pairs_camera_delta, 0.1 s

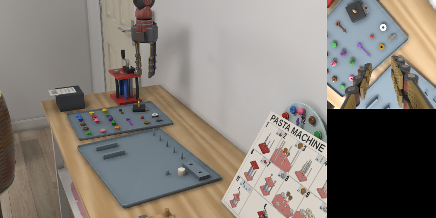R -71 -149 1767, 1 92 38, 95 12 -30, 36. Base. Camera 745, -1 -93 -37

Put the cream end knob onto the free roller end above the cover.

position x=+15 y=+25 z=-46 rotation rx=-0.4 ry=+6.5 rz=+2.5 | base forward=+0 left=+0 turn_left=+0.0
